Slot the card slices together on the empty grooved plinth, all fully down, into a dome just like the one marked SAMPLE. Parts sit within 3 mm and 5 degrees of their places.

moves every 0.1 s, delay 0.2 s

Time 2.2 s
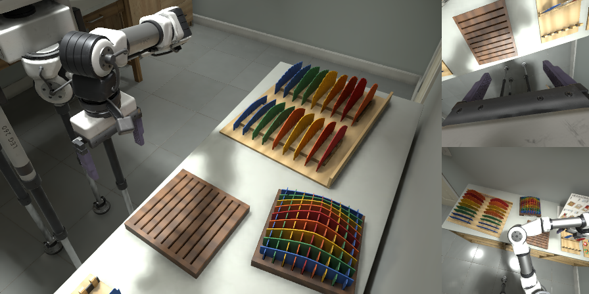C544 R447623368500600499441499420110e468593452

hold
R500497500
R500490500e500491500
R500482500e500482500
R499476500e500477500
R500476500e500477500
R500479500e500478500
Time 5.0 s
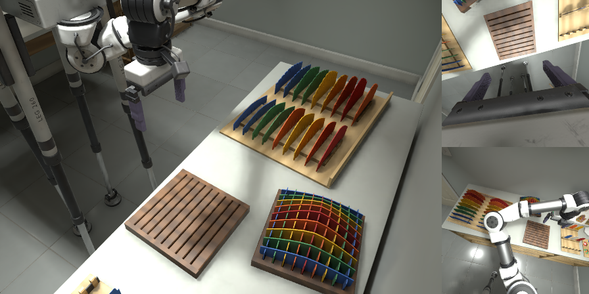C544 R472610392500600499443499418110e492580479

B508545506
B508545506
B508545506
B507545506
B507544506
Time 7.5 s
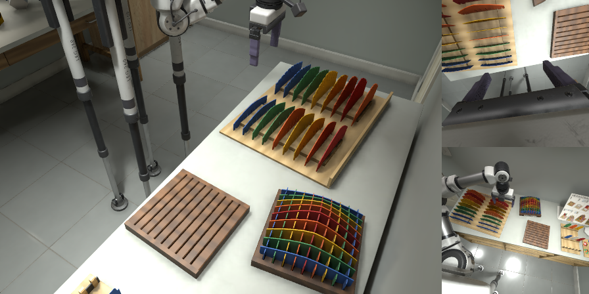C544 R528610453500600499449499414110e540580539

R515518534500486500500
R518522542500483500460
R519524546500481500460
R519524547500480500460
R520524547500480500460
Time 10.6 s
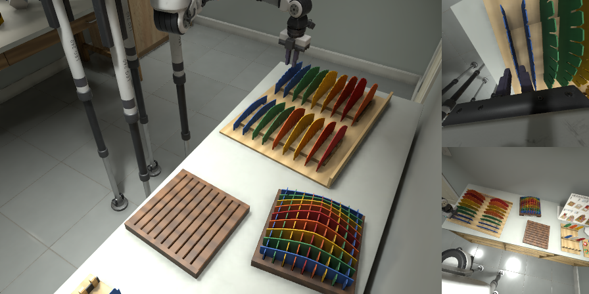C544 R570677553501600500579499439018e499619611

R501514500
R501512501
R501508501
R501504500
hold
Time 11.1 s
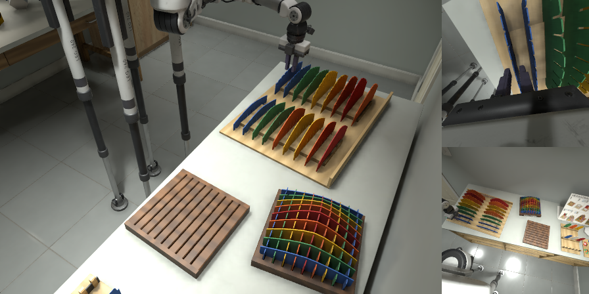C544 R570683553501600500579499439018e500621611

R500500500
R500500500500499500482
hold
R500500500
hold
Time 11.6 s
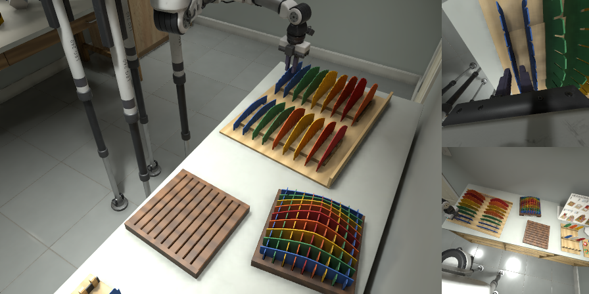C544 R570683553501600500580499440018e500622611

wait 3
R500500500
hold
hold
R500494500
R500486500
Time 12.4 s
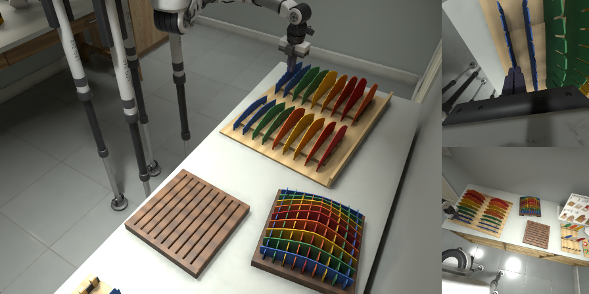C544 R570683553501600500580499440001e500622611

R499475499
R497467496
R489465484
R480470471
R472482462
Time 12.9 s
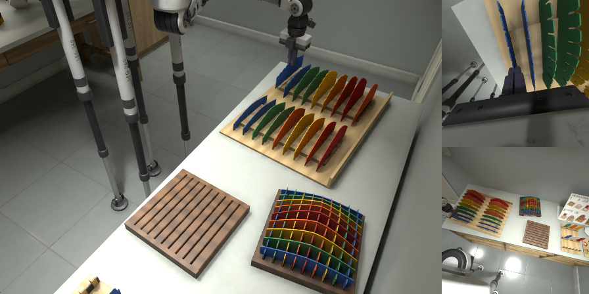C544 R569672552501600500580499440001e500615611

R469493458
R467500455499500500500
R467501455
R467500455e521500487
R467499455500499501500
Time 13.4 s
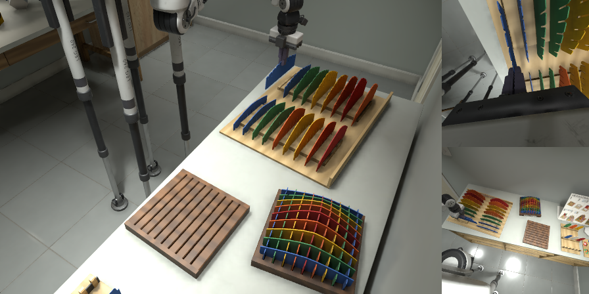C544 R554665531501600500580499440001e506611607

R467500455
R467500455
R467500455499500500500
R467499455
R467500455
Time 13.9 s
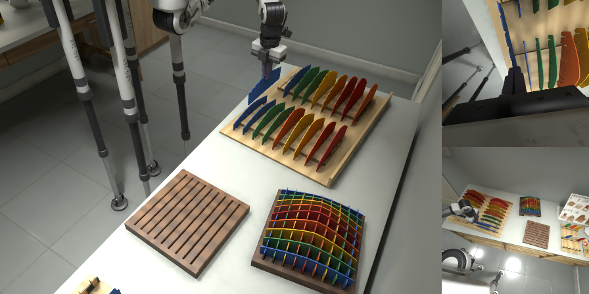C544 R536665507501600500580499440001e522608594

R467500455
R467500455
R467500455500499500500
R468500455
R468499455
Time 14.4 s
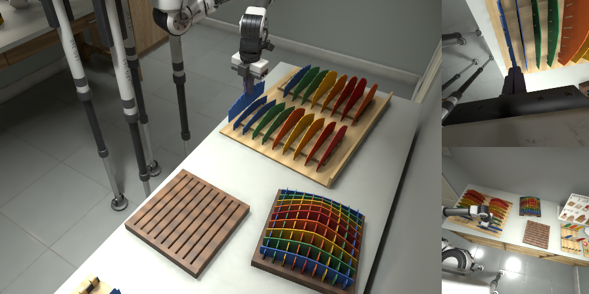C544 R519665482501600500580499441001e540603568

R467499455499500501500
R467500455
R467500455
R467500455e500500435
R467500455499499500500
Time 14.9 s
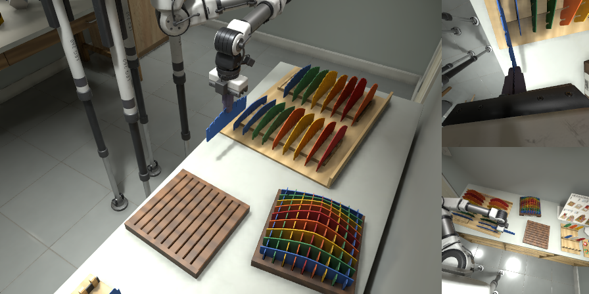C544 R501665458500600500581500441001e547600533

R467500455
R467500455
R467499455
R468500455
R468500455
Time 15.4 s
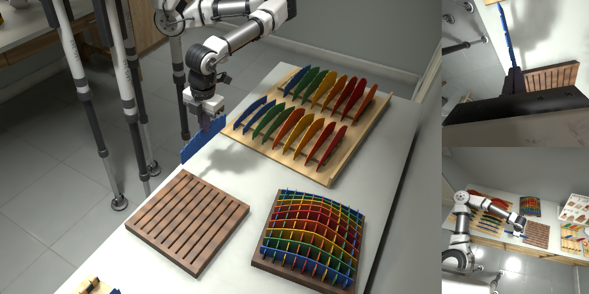C544 R484665434500600499581500442001e542600500

R467500455
R467500455
R469503456
R471506459499499500500
R477513468
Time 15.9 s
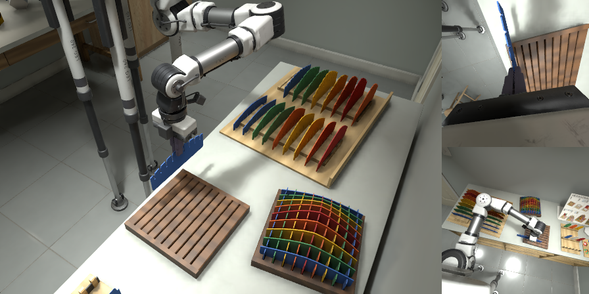C544 R466665410499600500582500442001e527601474

R485519479
R493518489
R498513495
R500507499
hold
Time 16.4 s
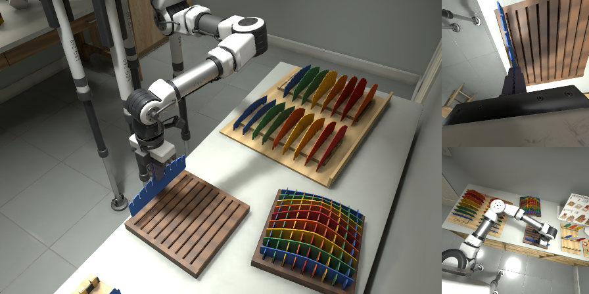C544 R457673398500600499582500443001e519606464

hold
hold
hold
R501503500
R503507500
R503510500
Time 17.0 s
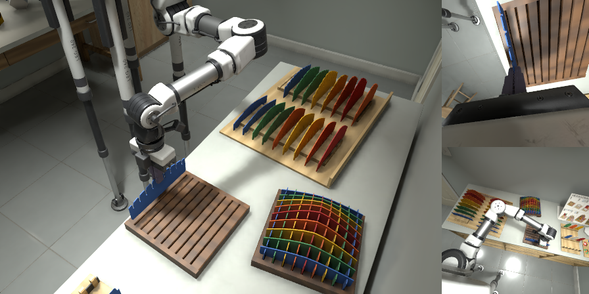C544 R458674398499600499582500443001e519606464

R501510499
R500510500
R499510500
R500510500500500501500
R500510500
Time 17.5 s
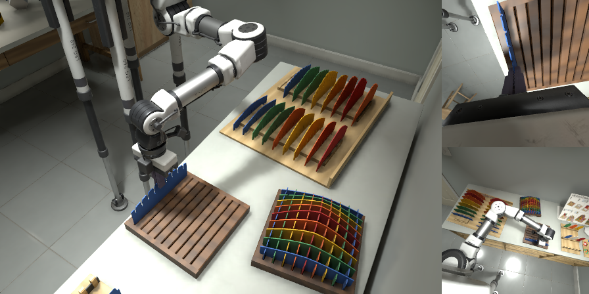C544 R458679397499600499582500443001e519609464

R501509500
R500506500
R500503500
hold
hold
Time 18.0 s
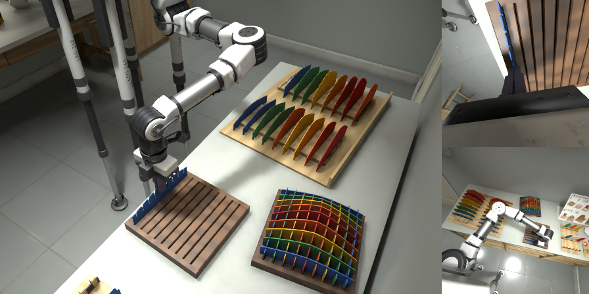C544 R458683397499600499582500443001e519611464

R500500500500500500510
R500500500500500500507
hold
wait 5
R500494500
R501486501
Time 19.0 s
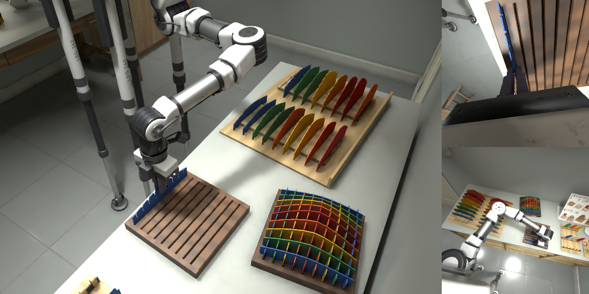C544 R458683397499600499582501443006e519611464

R504474505
R509468511500500500512
R520475525
R531488537501501499500e530492535
R535496543e533496542
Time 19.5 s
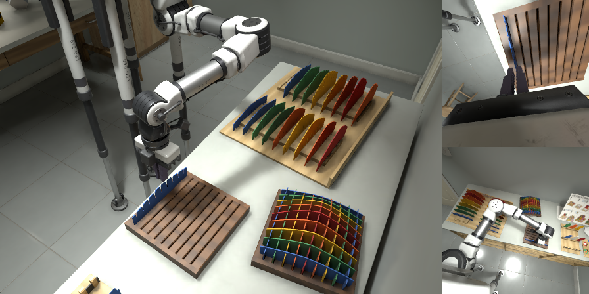C544 R462671403499600499582500443010e524604470

R536499544e532498546
R536500545
R536500545
R536500545
R536500545
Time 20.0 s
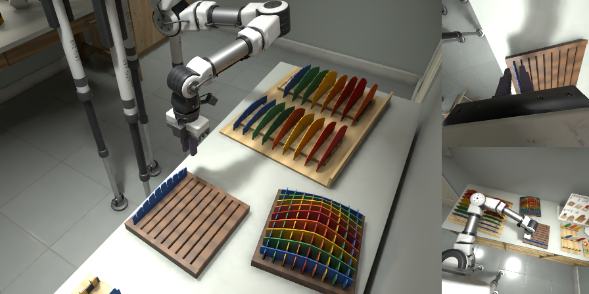C544 R481670426500600499581500442018e540602495

R536499545
R536499544501501500500
R536500544
R535500544
R535499545
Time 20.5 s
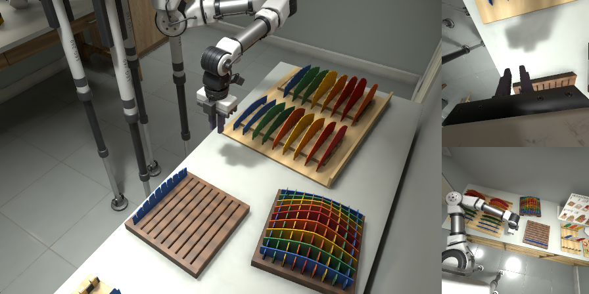C544 R500670450500600499581500441018e547601527

R536499544e493504563
R536499544
R536500544
R535500544
R535499544500501500500
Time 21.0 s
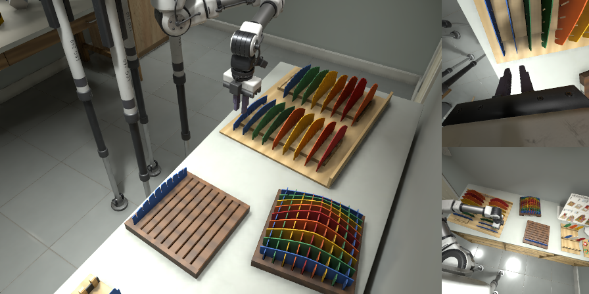C544 R519670473500600499581500441018e542603561

R536499544
R536500544
R536500544
R536499544
R536499544
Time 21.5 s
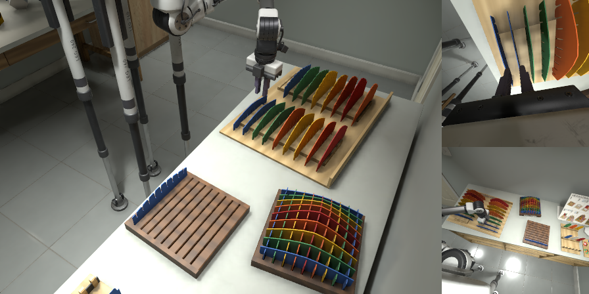C544 R538669497500600499580499440018e527605588

R536499544e475506526
R536500544501501499500e478506521
R536500544
R535500544
R535499543
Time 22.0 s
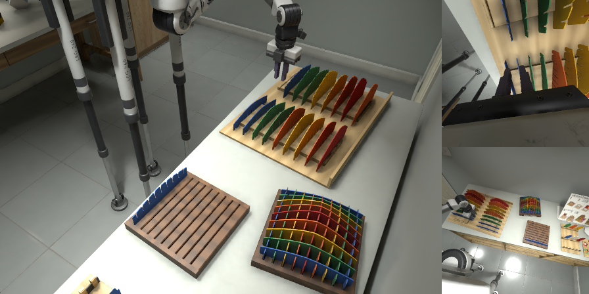C544 R557669521501600499580499440018e514607601

R535500543
R534502541
R528506535
R522509526
R513510516
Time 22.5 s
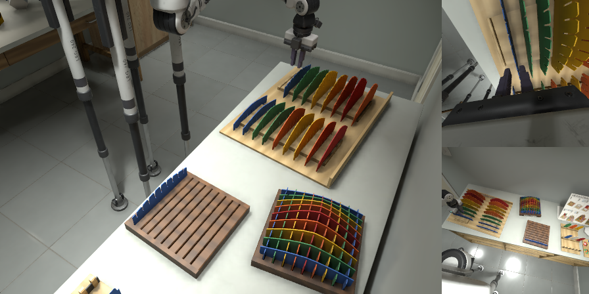C544 R575670543500600499580499440018e508609605

R506509507
R502506502
hold
hold
hold
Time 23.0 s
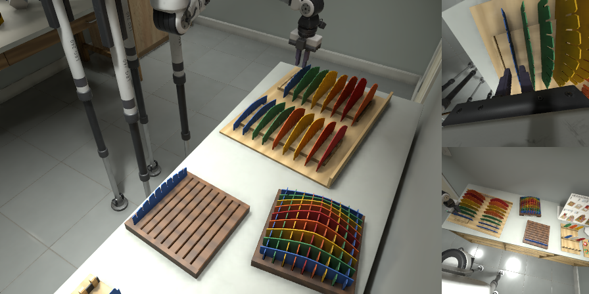C544 R578674547501600499580499440018e508611606

hold
R500505500
R500511500
R500517500
R500520500500501500500
R500517500
R499512500
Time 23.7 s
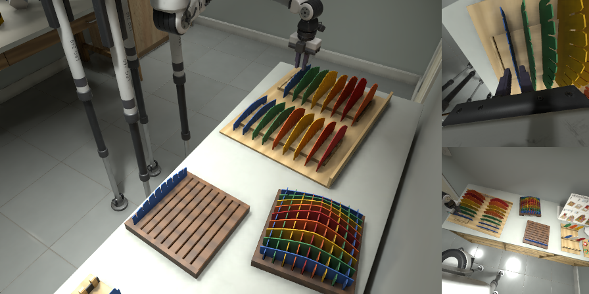C544 R578679547501600500580499440018e509614606

R499506500
R500502500
hold
R500500500500500500482
R500500500
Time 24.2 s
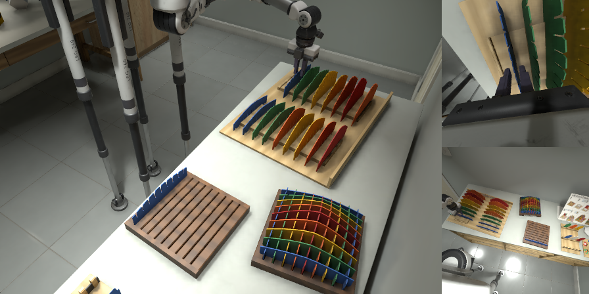C544 R578683547501600499579499439018e509616606

hold
hold
hold
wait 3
R500494500
R500486500
